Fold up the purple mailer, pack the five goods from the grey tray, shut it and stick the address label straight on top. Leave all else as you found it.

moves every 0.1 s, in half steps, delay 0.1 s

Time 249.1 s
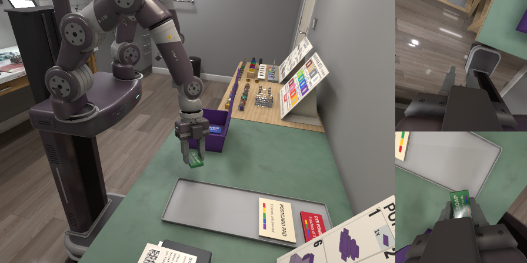C530 R504620414510598481412500452041e459506428 L477614557500600500488500401028e452494539

R517488599502442500500
R519488599502442500500
R519490599502442500500
R519494599502442500500
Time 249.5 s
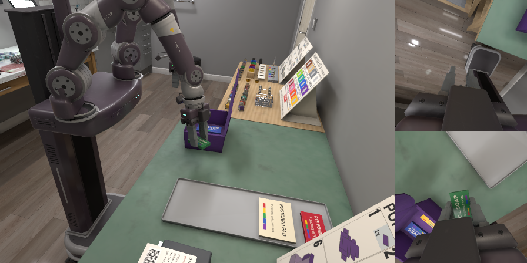C530 R508618433516598486437499422041e458505435 L477614557500600500488500401028e452494539

R519496599502444500500
R517500601502450500500
R517502599502458500500
R515502599502476500500
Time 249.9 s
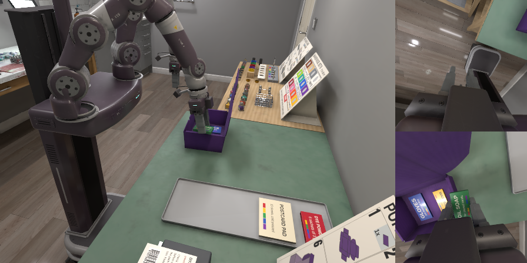C530 R512617455520598494473499404041e458507445 L477614557500600500488500401028e452494539

R515504597
R517504597
R517504597
R515504597
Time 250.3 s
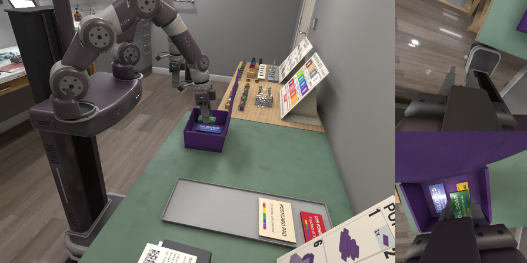C530 R516619477520598496483499401041e461513456 L477614557500600500488500401028e452494539

R515504589
R507502556
hold
R498498500
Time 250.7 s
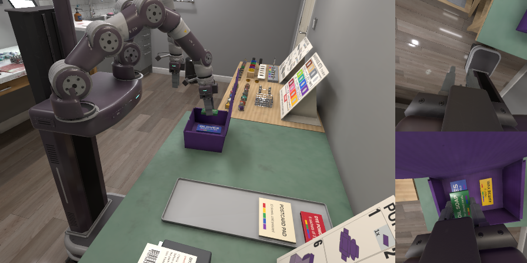C530 R519620494520598496484499401041e462520465 L477614557500600500488500401028e452494539

hold
R498504500
R498528504
R500554506
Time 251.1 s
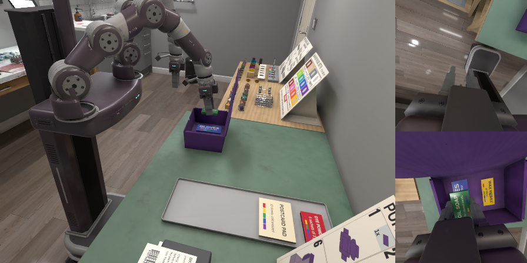C530 R519620494521598497484500401041e462520465 L477614557500600500488500401028e452494539

R500564504
R500562502
R500546500
R496530498
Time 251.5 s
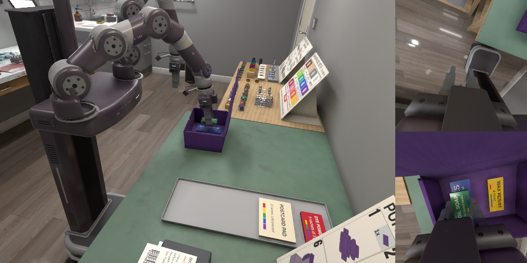C530 R519633496520598496484500401041e466529469 L477614557500600500488500401028e452494539

R496518498
R498510500
R500506500
R498506498
